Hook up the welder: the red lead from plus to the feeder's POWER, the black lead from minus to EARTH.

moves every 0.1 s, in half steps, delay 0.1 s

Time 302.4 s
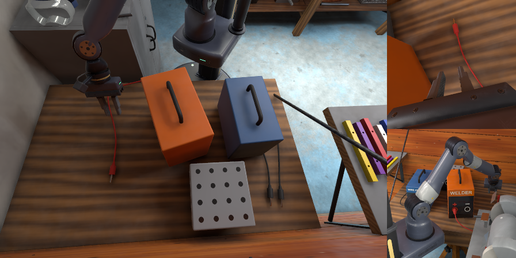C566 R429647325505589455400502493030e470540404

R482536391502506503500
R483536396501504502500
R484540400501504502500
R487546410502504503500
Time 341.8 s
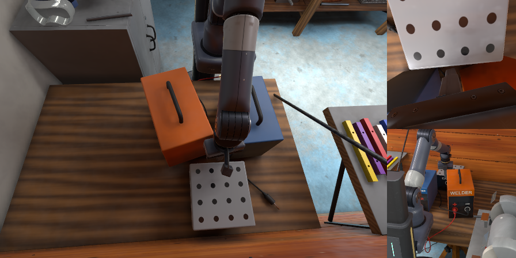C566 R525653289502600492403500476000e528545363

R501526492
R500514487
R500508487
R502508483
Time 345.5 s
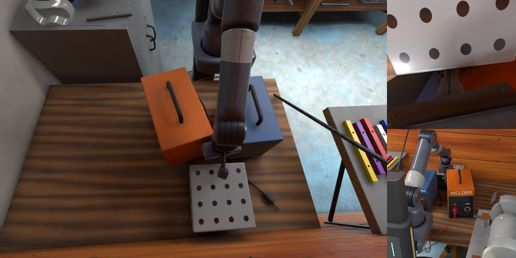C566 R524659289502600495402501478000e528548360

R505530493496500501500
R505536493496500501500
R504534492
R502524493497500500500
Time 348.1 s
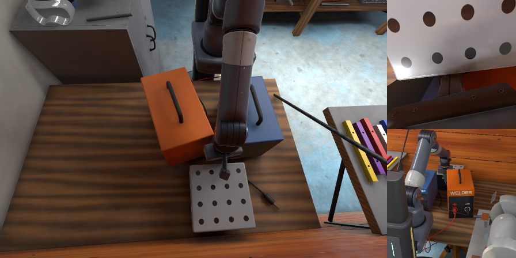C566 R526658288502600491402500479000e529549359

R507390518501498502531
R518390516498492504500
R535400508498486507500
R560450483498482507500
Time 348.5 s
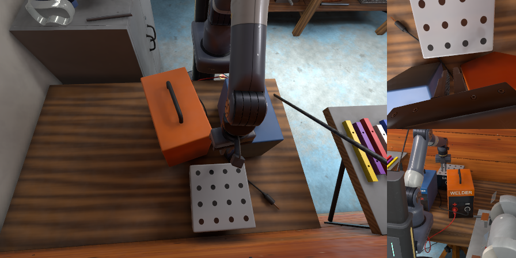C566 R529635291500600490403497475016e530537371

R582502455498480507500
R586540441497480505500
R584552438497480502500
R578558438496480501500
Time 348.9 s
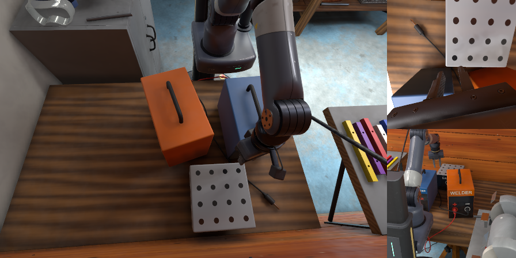C566 R545636281497599488408493461031e538541367

R578562438494480499500
R581560441496478498500
R580560444495476497500
R580562446495476497500
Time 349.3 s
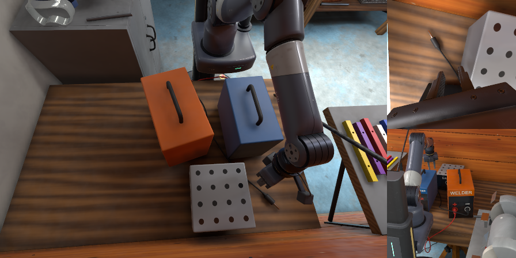C566 R563649268499599486416492447031e547556355

R574562451493476495500
R557564465493478495500
R535562477495482497500
R516546488
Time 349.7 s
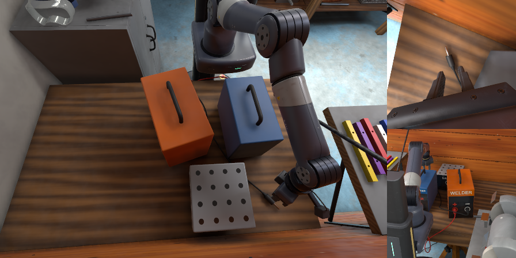C566 R577663259504598482425491434031e554573347

R503528495
R499512498499500498500
hold
hold
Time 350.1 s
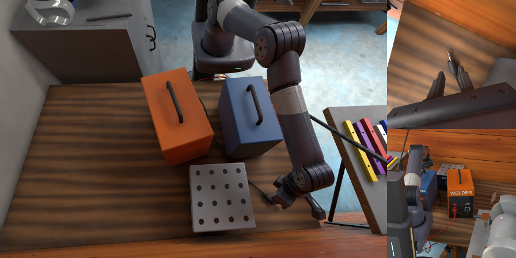C566 R578669257505598482427491432031e555579344

hold
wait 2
R499510498
R499526496
R499542496
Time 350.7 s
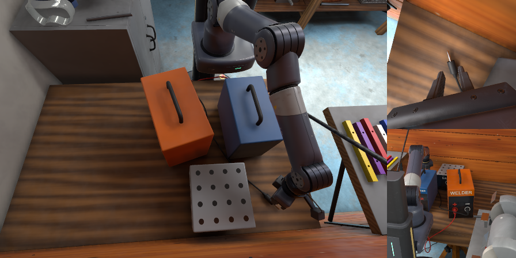C566 R578671257505598482427491432031e555580344

R498548494
R496546495
R498538497
R499524498
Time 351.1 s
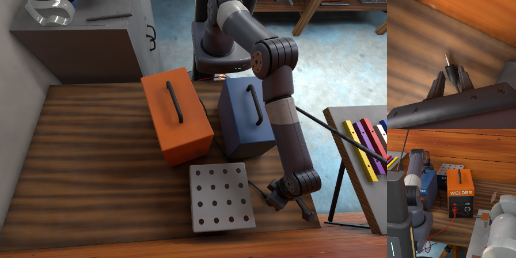C566 R578681256505598482427491432031e555588342

R498514501
R498506501
hold
hold
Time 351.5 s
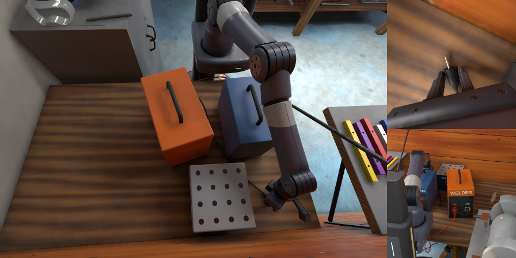C566 R578684255505598482427491432031e555591341

R498498501500500500469
hold
hold
hold
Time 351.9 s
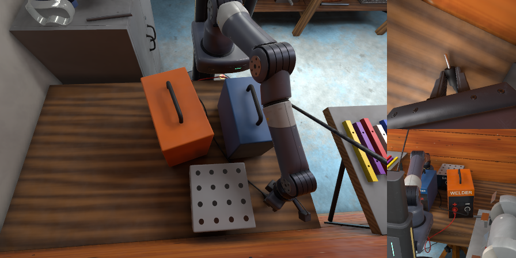C566 R578684255505598482427491432021e555591341

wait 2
R499494508500498500500
R500490516500494500500
R501490527503484500500
R503490536506476501500
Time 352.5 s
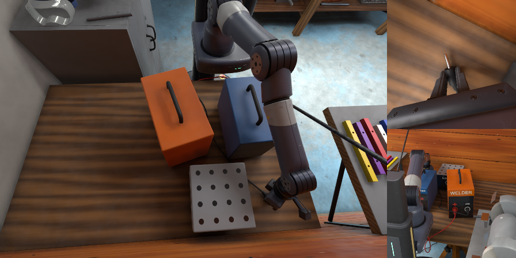C566 R578683257506598482428491431021e555589342

R502494542507470499500
R502496542508464501500
R501498543508462501500
R501498543508464501500
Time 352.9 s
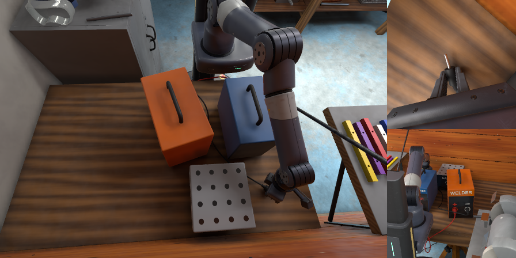C566 R579682265508599488446495416021e555582344

R500500541508470501500
R500502536507476499500
R501504527504484499500
R500504516501494502511
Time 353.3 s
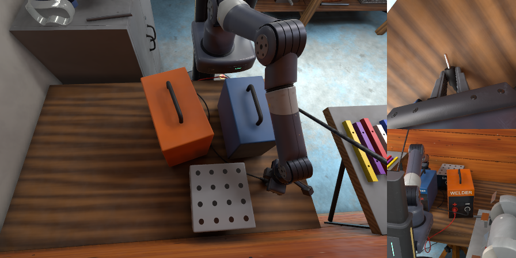C566 R579683273510599496466500406021e555578345

R499502508500498500500
hold
R498498501500500500500
hold
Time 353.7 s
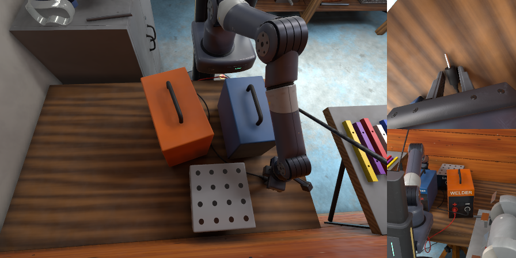C566 R579684276510599497470500405032e555577345

R498498501502502509500
R498498501505502516500
R498496501508500527500
R497496500511500533500
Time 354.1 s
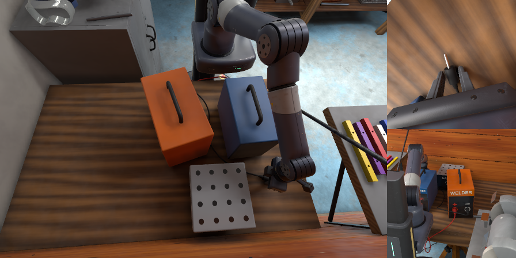C566 R579684276504600499469500405032e557579345

R500496500509502531500
R498496501507502525500
R498496501504500515500
R498498501
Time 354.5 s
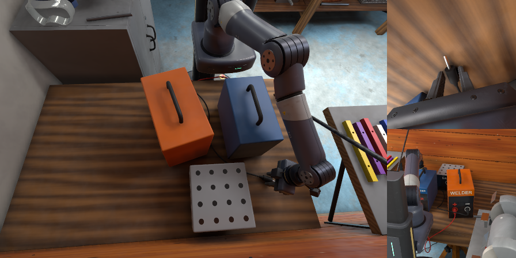C566 R579683275482598506468500405032e563589344

hold
hold
R500502500
R500506500499498498469
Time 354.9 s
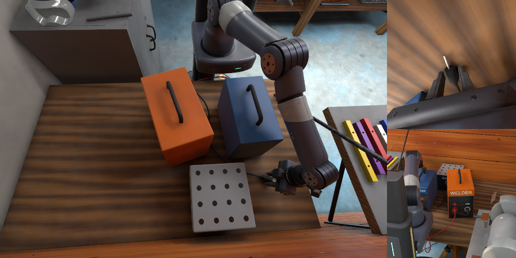C566 R579683275480598507469500405032e564591344

R500506500
hold
hold
hold
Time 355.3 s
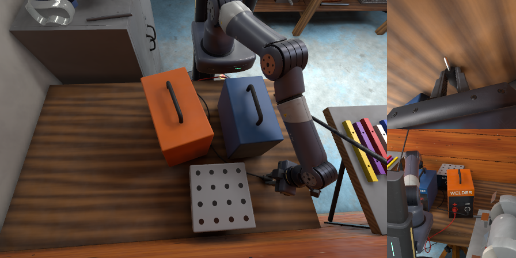C566 R580684275481598506469500405021e564591344

hold
R497492502
R495482504500502500500
R492462503500504500500
R487446506500504500500
R479426506500508500500
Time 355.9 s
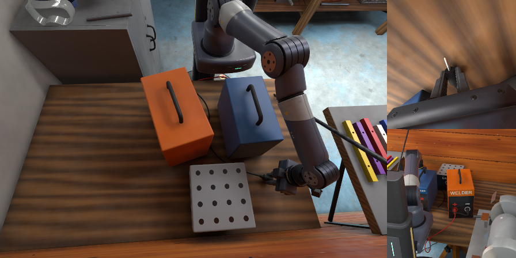C566 R579681275481598506468500405021e563588345

R473410508500512500500
R467406511500516500500
R459406512500520500500
R449416513502524499500
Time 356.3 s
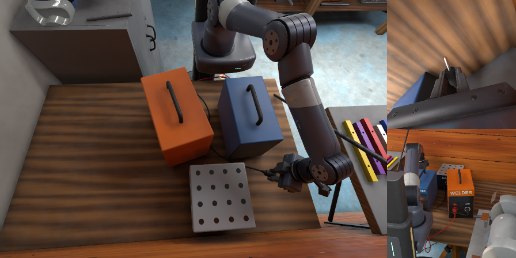C566 R574663277481598507461500408021e560575348

R440426512500528500500
R428442512501532502500
R423454513501534502500
R422468514500536500500
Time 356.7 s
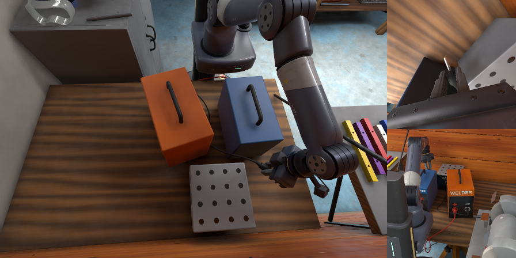C566 R561647279483598511442500418021e552563351

R423476515500538500500
R424488517500542500500
R431496519500542500500
R433498522500542500500
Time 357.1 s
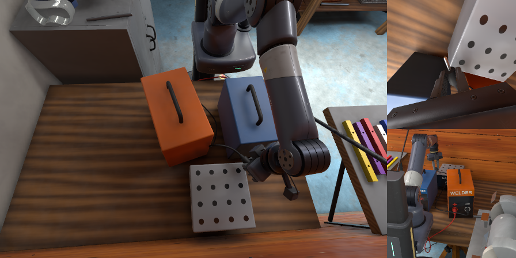C566 R545642282487598516422500438021e542558353

R442502526500542500500
R447506530500542500500
R454508532500538500500
R461510531500532500500
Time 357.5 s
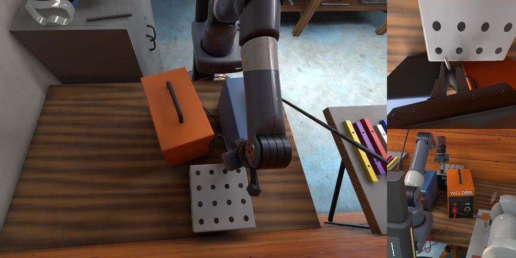C566 R532643287494598519406500467021e534553355

R468512531498528501500
R476512524498520501500
R484510518500514500500
R490508513500508500500
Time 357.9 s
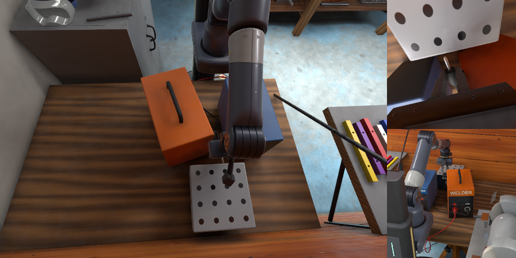C566 R525646293497598520401500487021e530550358

R495506509500504500500
R497502505500502500500
hold
hold
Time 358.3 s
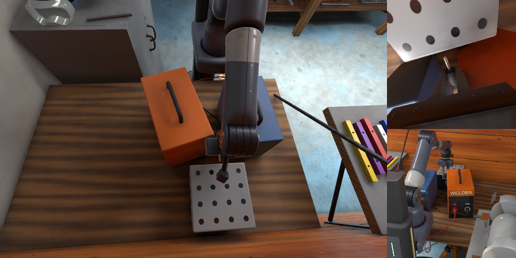C566 R524647295498598520400500492021e529549358

hold
R497504502
R497510502497500500500
R494520502497502500500
R494528502497502500500
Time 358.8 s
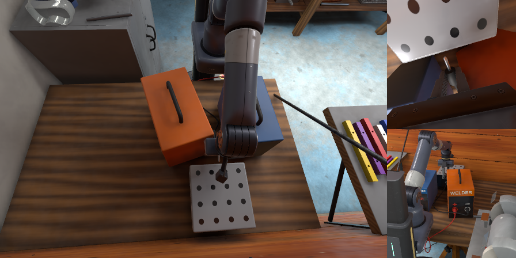C566 R524648295498598520400500492021e529550358

R494536499
R496538501
R498540501
R498540501
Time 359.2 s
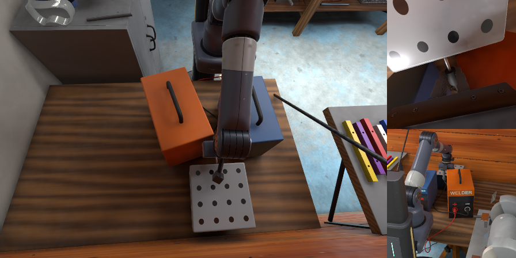C566 R523656295498598519400500493021e528553356

R498540501
R497536502
R498528501
R500522500
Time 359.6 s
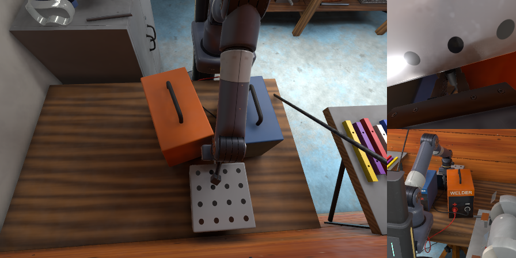C566 R523664295498598519400500493021e528557353

R500516500
R498510501
hold
hold
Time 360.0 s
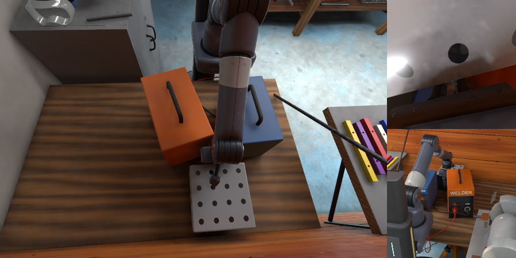C566 R523668295498598519400500493021e528559351

hold
R501498502
R500496500502500499500
R500494497
R499496493
R501498492
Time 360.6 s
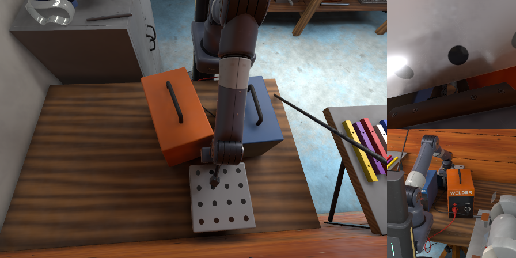C566 R523668295499598520400500493021e528559351

R501498492
hold
hold
hold
